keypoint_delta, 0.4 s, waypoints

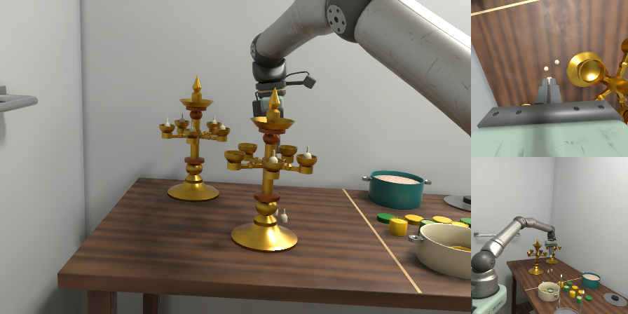R 106 206 1007, 15 99 -1, -10 0 -99, 3. Base. Camera 376, 1 23 97, 100 -5 0

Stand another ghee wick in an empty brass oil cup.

R400452467499501502498500493 B500500500
